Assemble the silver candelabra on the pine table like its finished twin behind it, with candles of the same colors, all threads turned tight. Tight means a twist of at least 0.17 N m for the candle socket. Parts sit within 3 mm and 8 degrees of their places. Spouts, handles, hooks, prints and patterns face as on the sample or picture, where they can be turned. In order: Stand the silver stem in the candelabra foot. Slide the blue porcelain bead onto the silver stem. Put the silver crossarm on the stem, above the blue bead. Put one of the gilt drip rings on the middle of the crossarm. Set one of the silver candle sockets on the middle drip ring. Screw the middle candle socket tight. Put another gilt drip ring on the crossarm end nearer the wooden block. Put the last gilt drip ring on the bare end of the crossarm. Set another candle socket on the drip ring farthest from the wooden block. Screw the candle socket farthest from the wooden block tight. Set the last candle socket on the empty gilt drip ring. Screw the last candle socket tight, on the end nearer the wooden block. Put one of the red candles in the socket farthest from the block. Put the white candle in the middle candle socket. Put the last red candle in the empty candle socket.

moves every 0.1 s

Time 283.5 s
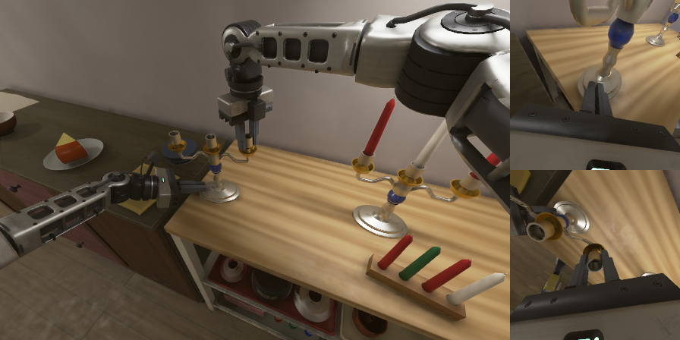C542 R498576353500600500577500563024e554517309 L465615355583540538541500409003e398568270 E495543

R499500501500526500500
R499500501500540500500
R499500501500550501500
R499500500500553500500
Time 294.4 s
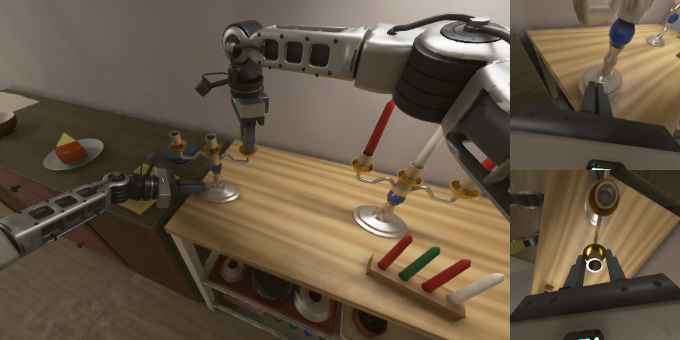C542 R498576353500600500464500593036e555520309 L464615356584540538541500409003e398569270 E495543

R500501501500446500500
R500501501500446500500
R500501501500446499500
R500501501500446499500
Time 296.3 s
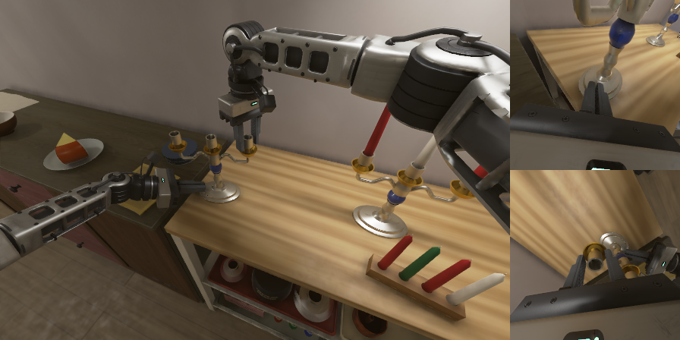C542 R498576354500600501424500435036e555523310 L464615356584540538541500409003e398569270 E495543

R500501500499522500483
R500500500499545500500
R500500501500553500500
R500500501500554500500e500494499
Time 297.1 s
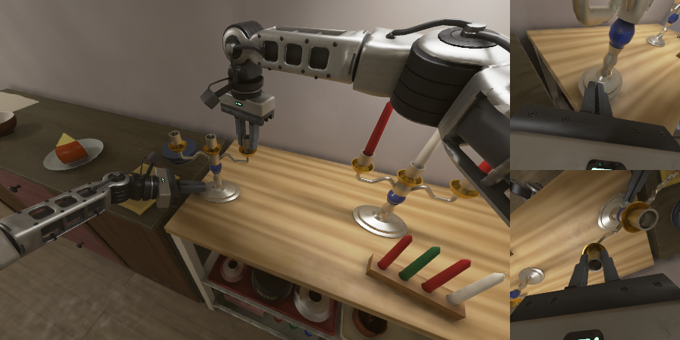C542 R498576354500600500420500560024e555521309 L464615356584540538541500409003e398569270 E495543

R499500501500554500500
R499500501500554500500
R499500501500554500500
R499500501500554500500
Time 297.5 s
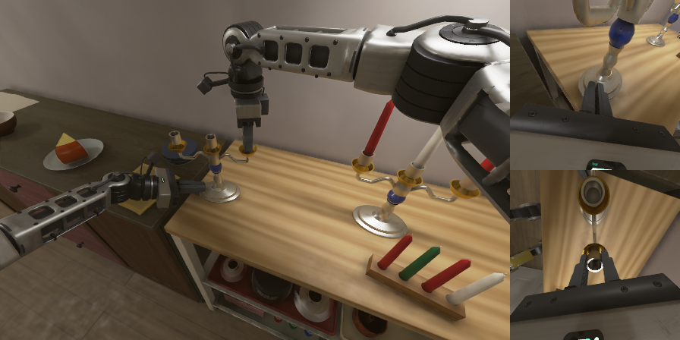C542 R498576354500600500489500599024e555520309 L464615356584540538541500409003e398569270 E495543

R499500501500554500500
R499500501500554500500
R499500501500554500500e497493499
R499500501500554500500
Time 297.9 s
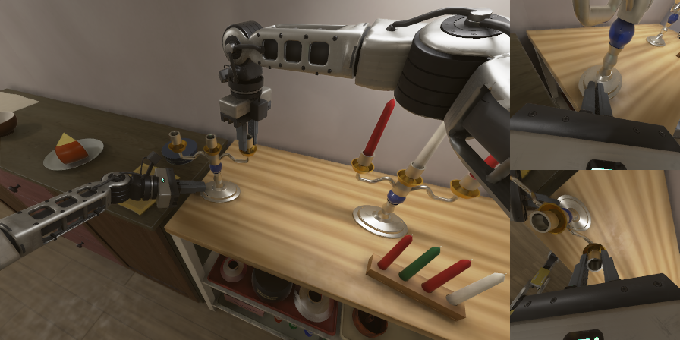C542 R498576354500600500573500569024e554518309 L464615356583540538541500409003e398569270 E495543

R499500501500554500500
R499500501500554500500
R499500501500554500500
R499500501500554500500
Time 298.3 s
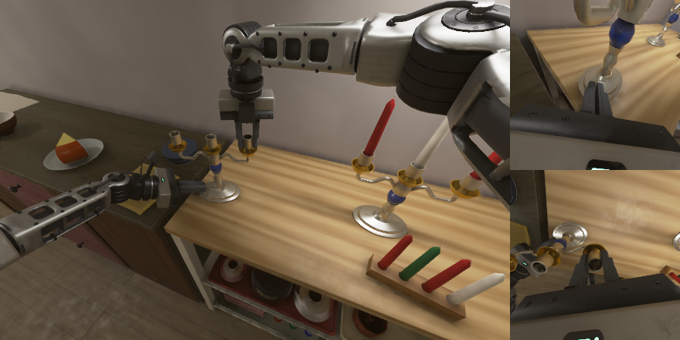C542 R498576354500600500600500504024e554516309 L464615356583540538541500409003e398569270 E495543

R499500501500554500500
R499500501500554500500
R499500501500554500500
R499500501500554500500
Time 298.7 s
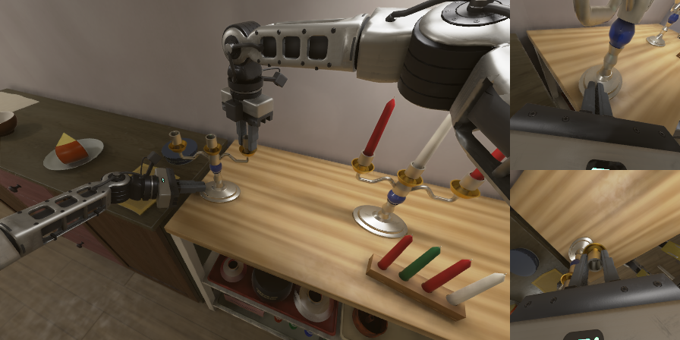C542 R498576354500600500563500423024e553515308 L464615356583540538541500409003e398569270 E495543

R500500501500554500500
R500499501500554500500e498491497
R500499501500554500500
R500499501500547500512 L502507498
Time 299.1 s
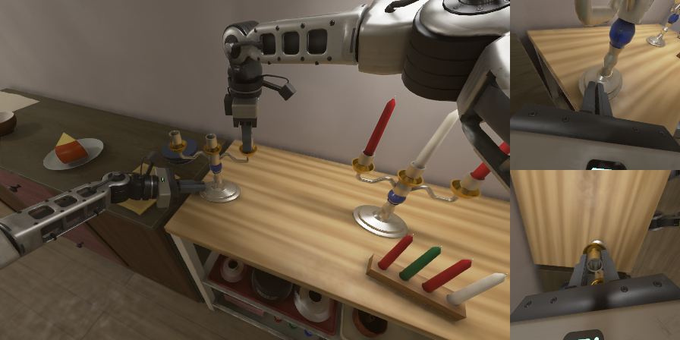C542 R498576354500600500488500401024e552512307 L464615356584540538541500409003e398568270 E495543

R500499501500509500500
R500500500500468500500
R500502500500449500500
R500502501500446500500
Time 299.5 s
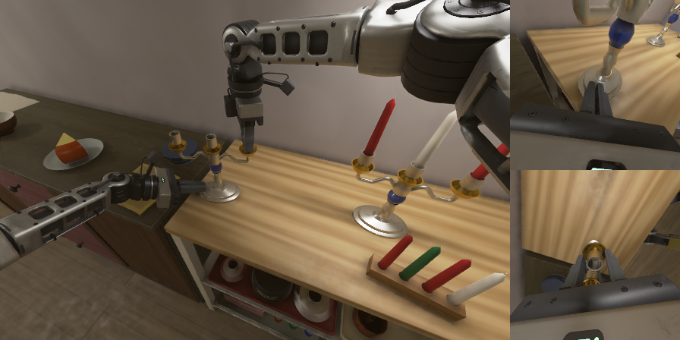C542 R498576354500600500532500405036e553513308 L465615356584540538541500409003e398569270 E495543

R500501501500446500500
R501500501500446500500
R501501501500446500500
R500501500500446500500
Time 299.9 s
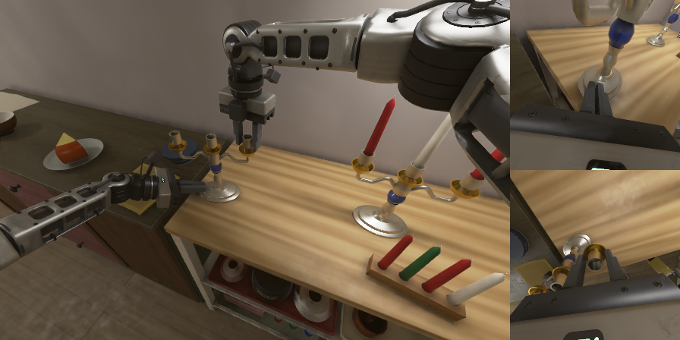C542 R498576354500600500591500459036e554515308 L465615356584540538541500409003e398569270 E495543

R499501501500446500500
R500501501500446500500
R500501501500446500500
R500500500500446500500
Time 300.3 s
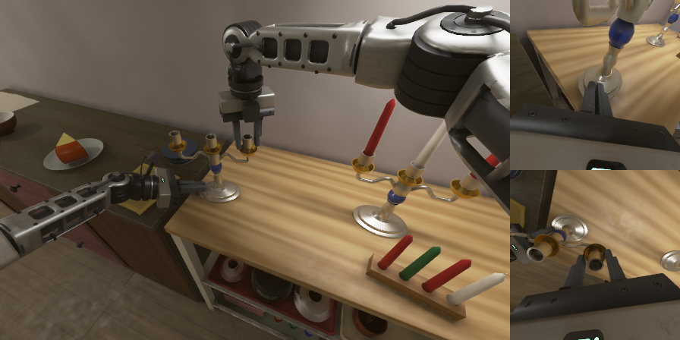C542 R498576354500600500592500539036e554517309 L465615356584540538541500409003e398569270 E495543

R500500500500446500500
R500501501500446500500
R500501501500446500500
R500501501500446500500
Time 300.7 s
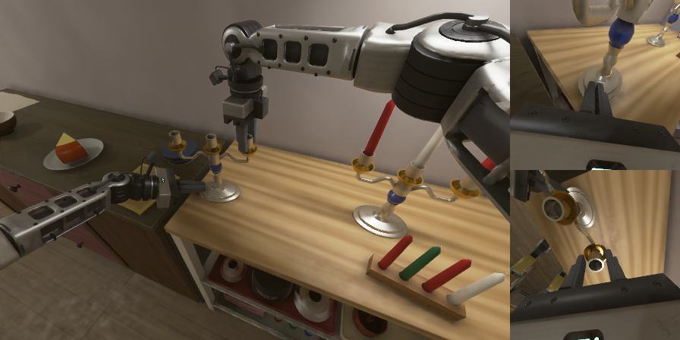C542 R498576354500600500534500594036e554519309 L465615356584540538541500409003e398569270 E495543

R500500501500446500500e500500500
R500500501500446500500
R500501501500446500500
R500501500500446500500
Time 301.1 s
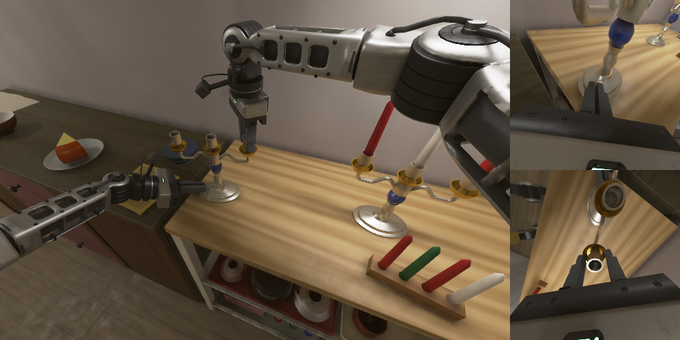C542 R498576354500600500455500589036e555520309 L465615356584540538541500409003e398569270 E495543

R500501501500446500500
R500501501500446500500
R500501501500446500500
R500500501500446500500
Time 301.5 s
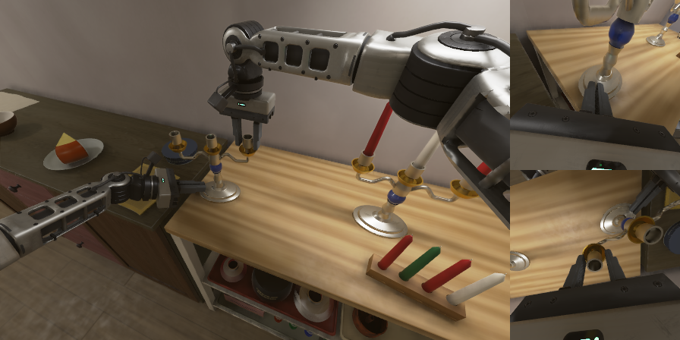C542 R498576354500600501404500528036e555521309 L464615356584540538541500409003e398569270 E495543

R500500500500446500500
R500501500500446499500
R500501501500446499500
R499501501500450500500
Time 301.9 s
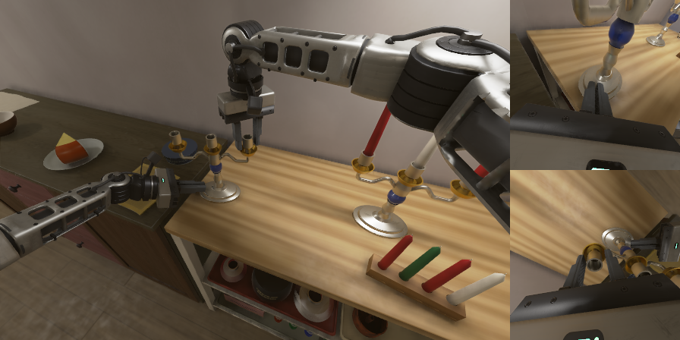C542 R498576354500600501409500458036e555523310 L464615356584540538541500409003e398569270 E495543

R500501501500469500500
R501501501500489500500
R500500501
hold
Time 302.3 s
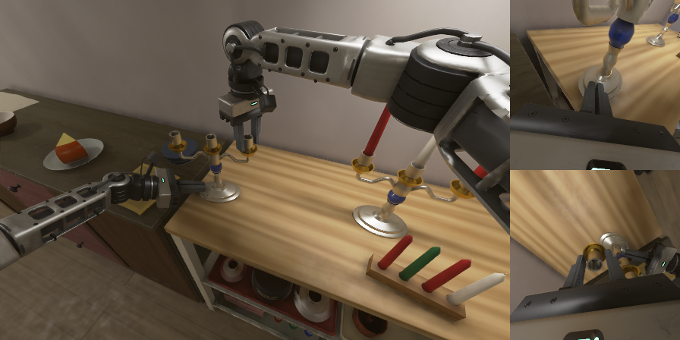C542 R498576354500600501425500434036e555523310 L464615356584540538541500409003e398569270 E495543

R499500500499504500483
R500501500499523500500
R500501501500543500500
R500501501500552500500e500494499
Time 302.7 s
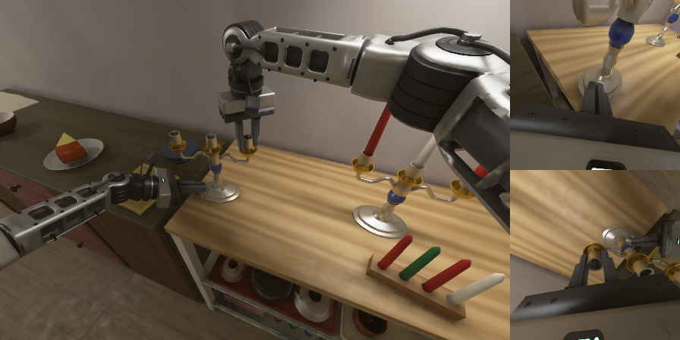C542 R498576354500600500404500472024e555523310 L465615356584540538541500409003e398569270 E495543

R500501501500554500492
R499501501500554500500
R499501501500554500500
R499501500500554500500
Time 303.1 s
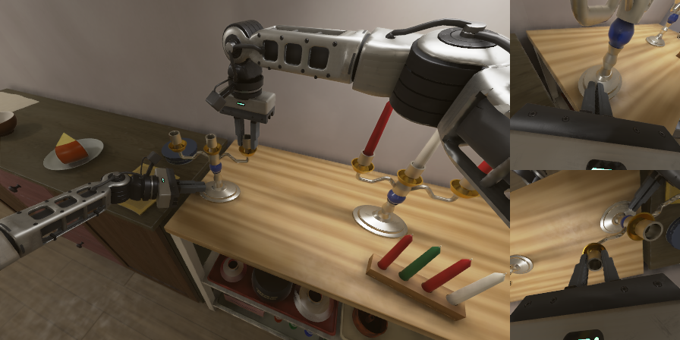C542 R498576354500600500414500552024e555521309 L464615356584540538541500409003e398569270 E495543

R499501501500554500500
R499501501500554500500
R499501501500554500500
R499500501500554500500
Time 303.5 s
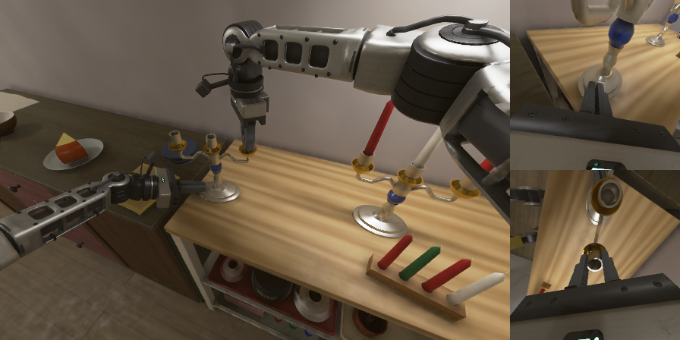C542 R498576354500600500479500598024e555520309 L464615356584540538541500409003e398569270 E495543

R499500501500554500500
R499500501500554500500
R499500501500554500500
R499500501500554500500e498494499
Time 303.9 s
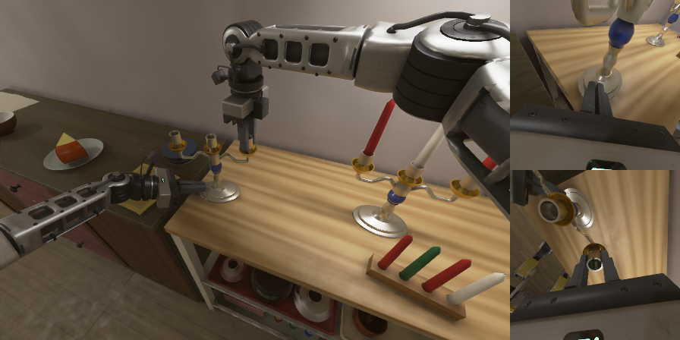C542 R498576354500600500549500587024e555519309 L465615356584540538541500409003e398569270 E495543

R499500501500554500500
R499500501500554500500
R499500501500555500500
R499500502500555500500
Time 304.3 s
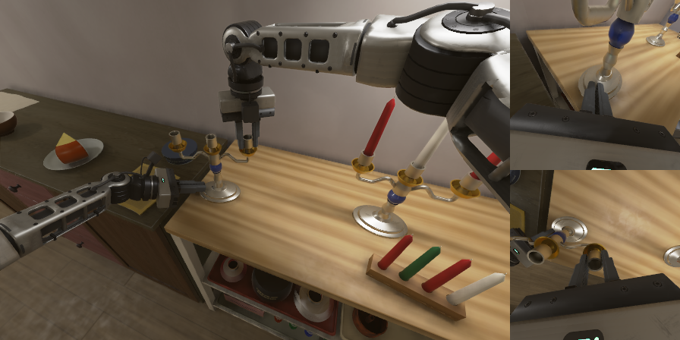C542 R498576353500600500599500513024e554517309 L464615356584540538541500409003e398569270 E495543

R499500502500554500500
R499500501500554500500
R499500501500554500500
R499500501500554500500
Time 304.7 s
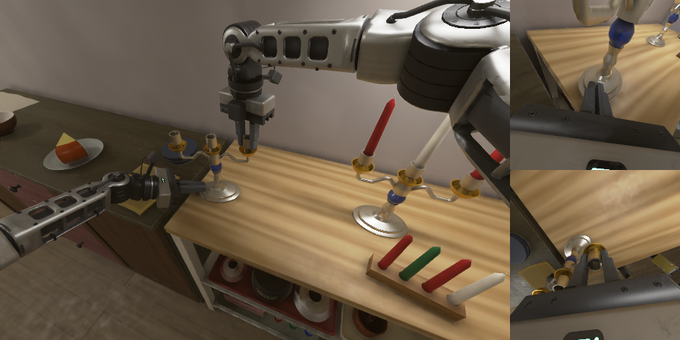C542 R498576354500600500577500437024e554515308 L464615356583540538541500409003e398569270 E495543

R499500501500554500500e497492498
R499500501500554500500
R500500501500554500500
R500500500500554500500
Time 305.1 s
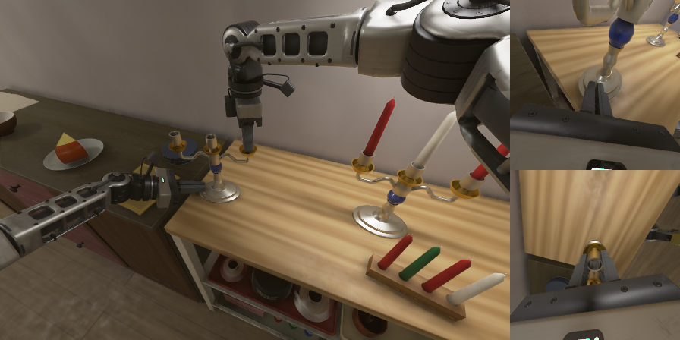C542 R498576354500600500506500400024e553513308 L464615356583540538541500409003e398569270 E495543

R500500500500546500512
R500500500500509500500
R500500501500468500500
R501501501500449500500
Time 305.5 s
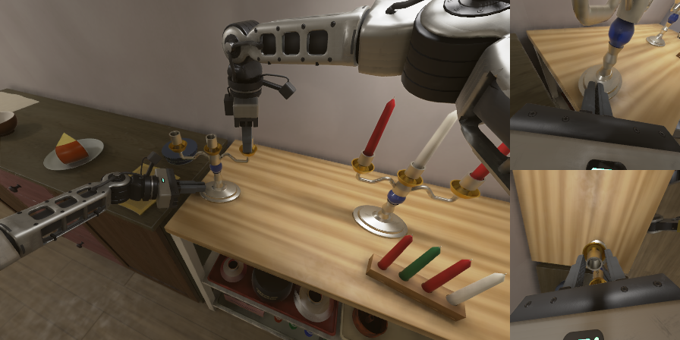C542 R498576354500600500512500401036e553512308 L464615356583540538541500409003e398569270 E495543

R500501501500446500500
R500501501500446500500
R500501501500446500500
R500501501500446500500
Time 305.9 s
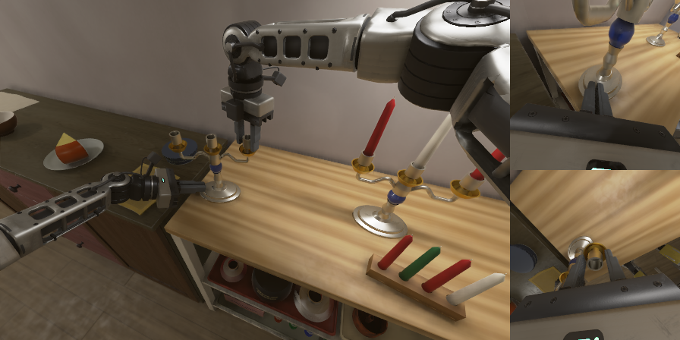C542 R498576354500600500581500441036e554515308 L464615356583540538541500409003e398569270 E495543

R500501501500446500500
R500500501500446500500
R500501501500446500500
R500501500500446500500
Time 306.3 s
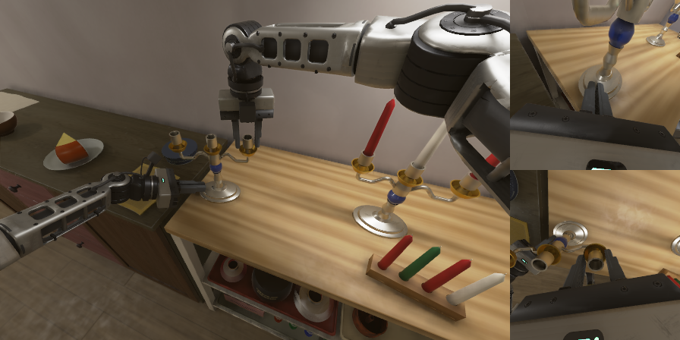C542 R498576354500600500598500519036e554517309 L464615356584540538541500409003e398569270 E495543

R500500500500446500500
R500500501500446500500
R500501501500446500500
R500501501500446500500
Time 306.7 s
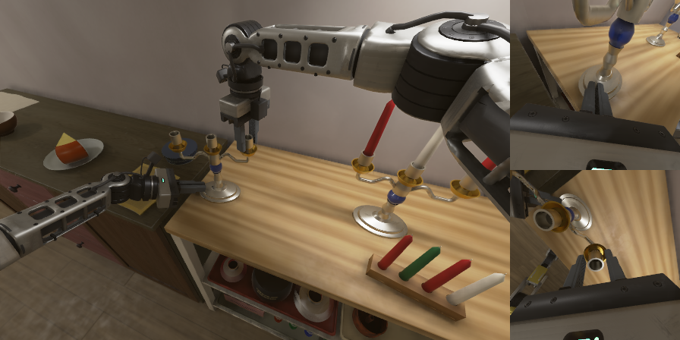C542 R498576354500600500561500579036e554519309 L464615356583540538541500409003e398569270 E495543

R500501501500446500500e502500499
R500501501500446500500
R500500501500446500500
R500500501500447500500
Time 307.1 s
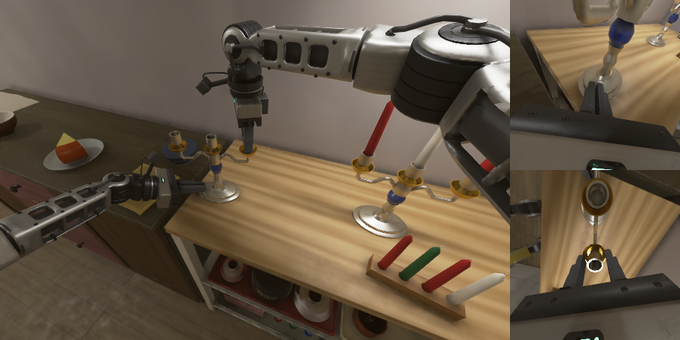C542 R498576354500600500474500597036e555520309 L464615356583540538541500409003e398569270 E495543

R500501500500447500500
R500501500500446500500
R500501501500446500500
R500501501500446500500
